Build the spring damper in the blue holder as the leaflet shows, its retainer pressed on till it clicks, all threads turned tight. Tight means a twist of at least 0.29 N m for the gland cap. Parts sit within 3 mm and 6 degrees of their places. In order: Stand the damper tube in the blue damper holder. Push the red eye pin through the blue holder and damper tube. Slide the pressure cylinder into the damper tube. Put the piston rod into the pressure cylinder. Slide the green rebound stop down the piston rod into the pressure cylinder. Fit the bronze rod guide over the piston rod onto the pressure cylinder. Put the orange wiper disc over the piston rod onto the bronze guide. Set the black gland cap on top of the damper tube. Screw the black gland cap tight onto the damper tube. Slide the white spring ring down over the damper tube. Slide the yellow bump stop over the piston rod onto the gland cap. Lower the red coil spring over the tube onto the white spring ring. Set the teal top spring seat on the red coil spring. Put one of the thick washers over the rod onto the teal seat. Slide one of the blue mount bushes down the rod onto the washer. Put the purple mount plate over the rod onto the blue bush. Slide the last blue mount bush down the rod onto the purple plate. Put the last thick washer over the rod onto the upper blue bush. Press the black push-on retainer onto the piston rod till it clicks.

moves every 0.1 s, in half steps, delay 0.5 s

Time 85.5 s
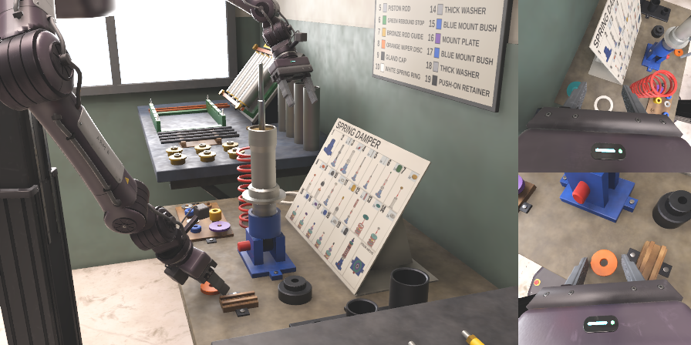C518 R470642497543579543571500429051e418522434 L525571612530581449414500450066e439476658

R500452498
R512432494500498500500
R524420491502496500500 L498498498
R538416485502496500500
R550416481500494500500
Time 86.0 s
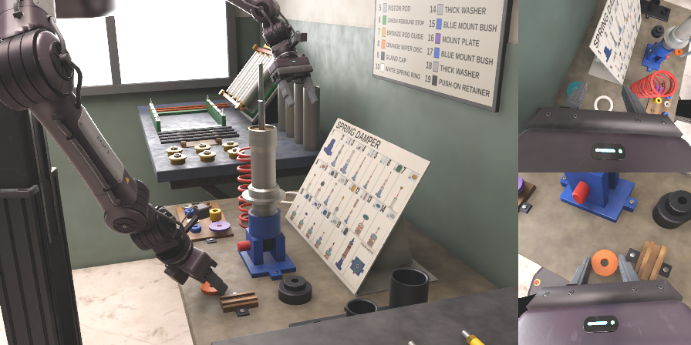C518 R469640497543579543571500429050e417521433 L525571612530581449414500450066e439476658

R555414479500494500500
R555414479502494500500
R553414479500494500500
R551412479500494500500
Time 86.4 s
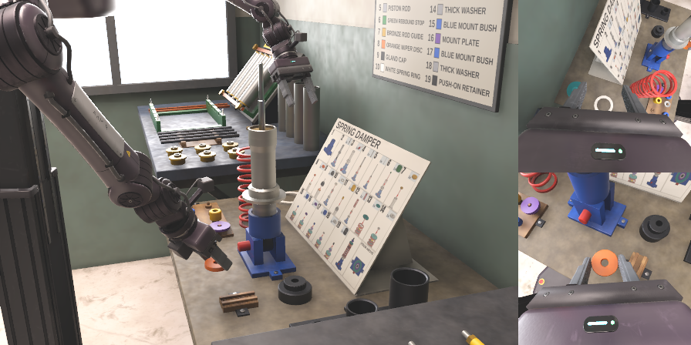C518 R475623495542579544572500431050e419511422 L525571612530581449414500450066e439476658

R548410485
R546408489500496500500
R540404495500494500500
R534402503502492500500
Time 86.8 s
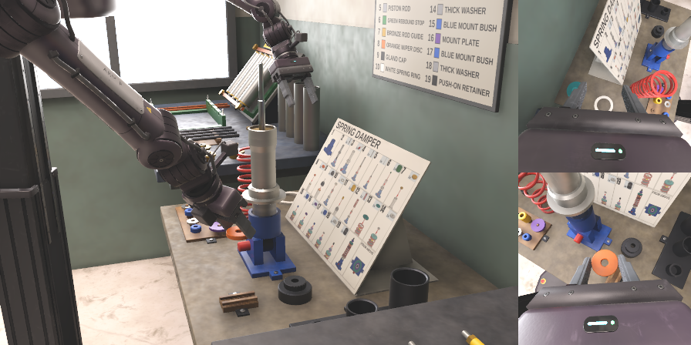C518 R487604490540579546575500434050e422499415 L526571612530581449414500450066e439476658

R526402511500494500500
R520400516500494500500
R511400522500494500500
R505400530500494500500
